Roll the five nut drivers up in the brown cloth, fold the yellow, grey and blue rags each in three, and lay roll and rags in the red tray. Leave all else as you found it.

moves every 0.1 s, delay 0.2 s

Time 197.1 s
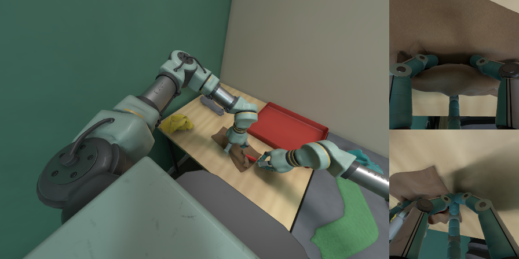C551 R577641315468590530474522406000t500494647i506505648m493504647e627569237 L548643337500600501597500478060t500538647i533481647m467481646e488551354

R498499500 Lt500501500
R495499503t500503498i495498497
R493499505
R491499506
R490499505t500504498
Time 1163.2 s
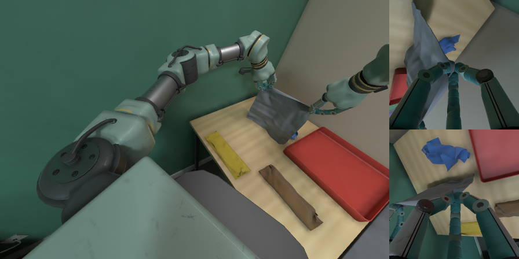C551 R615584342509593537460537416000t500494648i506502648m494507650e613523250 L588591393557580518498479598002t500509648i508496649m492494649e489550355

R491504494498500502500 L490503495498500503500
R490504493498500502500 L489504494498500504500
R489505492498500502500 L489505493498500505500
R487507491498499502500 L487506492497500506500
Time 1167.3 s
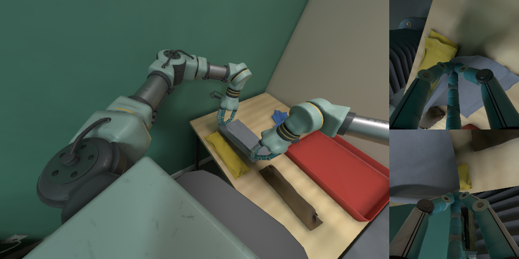C551 R561619314473596503466494406000t500494648i506502648m494506649e614540256 L536625366484597482503519598002t500509648i508496649m493494649e479551358

R499502497500500501500 L497503498500500502500
R498505497499500501500 L495507497499500503500
R498507497 L494508497499501503500
R498508497499500501500 L494510496499501504500
R499508497 L495509497499501504500
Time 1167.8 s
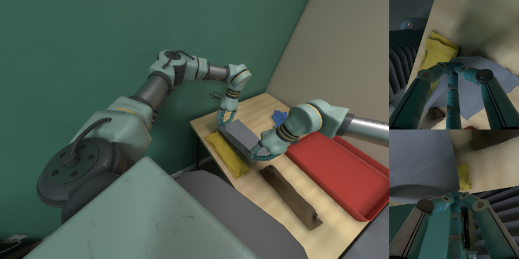C551 R560620314472596503466493406000t500494648i506502648m494506649e614541256 L535627366482597481503520598002t500509648i508496649m493494649e479552358

R501508498499500502500 L496510497499500505500
R503508499 L498509498499500505500
R505508500499500502500 L500508499500500505500
R508507501499500502500 L503506501500500504500
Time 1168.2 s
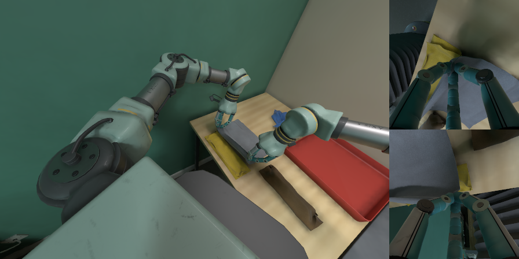C551 R560623313471596502466491406000t500494648i506502648m494506649e614544256 L533630365477595479503522598002t500509648i508496649m493494649e481554357

R511506503499500502500 L504504502500500504500
R513505505499500502500 L506502502
R514504506499500502500 L506501502500501503500
R514504505498500502500 L506501502
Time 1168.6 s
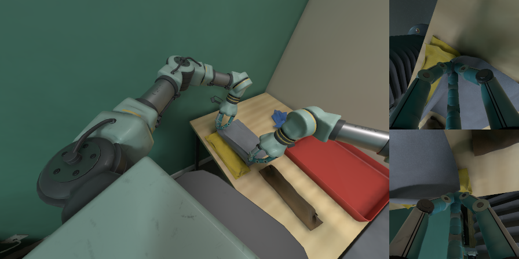C551 R562626314468595500467489406000t500494648i506502648m494506649e614547256 L534633365472594478501523597003t500509648i508496649m493494649e486555356

R514505505498499502500 L506503503500500502500
R513507505498499502500 L507504503500500502500
R512508505 L507505503500500503500
R512509505499500502500 L506504503
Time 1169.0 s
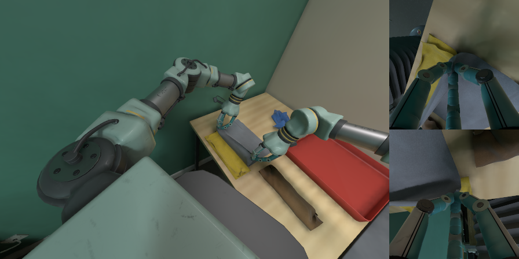C551 R566628317466594498467486407000t500494648i506502648m494506649e614550257 L536634366470593478501524597002t500509648i508496649m493494649e491556354

R512509504499500502500 L506504503501501502500
R511510504498500501500 L506504502501501502500
R509510504 L505505502
R508510503499500501500 L503505502
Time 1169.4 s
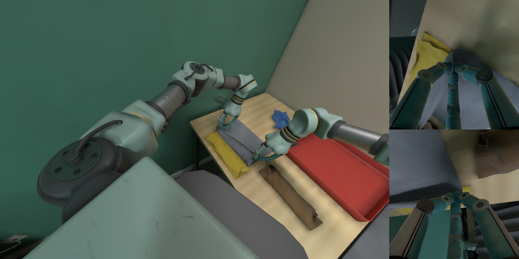C551 R570632319463593496468483407000t500494648i506502648m494506649e613553258 L538636368467592477501524597002t500509648i508496649m493494649e497558351

R507510502 L502505501
R507510502 L502505501
R506511502500500500500 L502505500
R506510502499500500500 L502504500
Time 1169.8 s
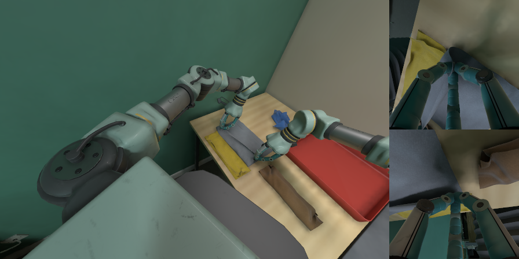C550 R572632324462592494468481407000t500494648i506502648m494506649e610553262 L539635372466591478501524597002t500509648i508496649m493494649e500557352

R505508501 L501503500
R504506501 L500502500
L499501499
R501501499500500500500
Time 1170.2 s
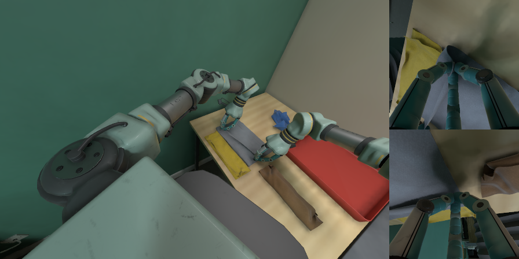C550 R574636325461592493469480407000t500494648i506502648m494506649e609556264 L540637373466591478501524597002t500509648i508496649m493494649e503559350

L499499498
hold
hold
R502499499 L499498499
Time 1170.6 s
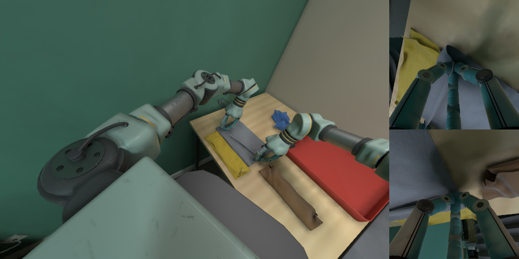C550 R574638325461592493469480407000t500494648i506502648m494506649e608557264 L540638373466591478501524597002t500509648i508496649m493494649e503560350

R503500500 L499498500
R504501500 L500498500
R503501500
L499498499
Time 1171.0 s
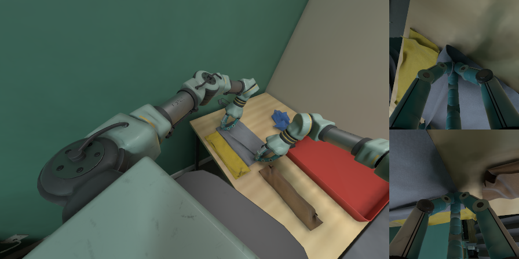C551 R576641322461592493469480407000t500494648i506502648m494506649e609561261 L542641370466591478501524597002t500509648i508496649m493494649e505563347

R501499499
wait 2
Rt500511493i485493490m515489489 Lt500488493i484509489m515511490
Rt500501497i495499495m504495494 Lt500497496i494503494m505505494
Rt500490499i507506498m492502497 Lt500508498i505496497m494498497
Rt500487499i511509499m489504498 Lt500511499i509494498m490496499
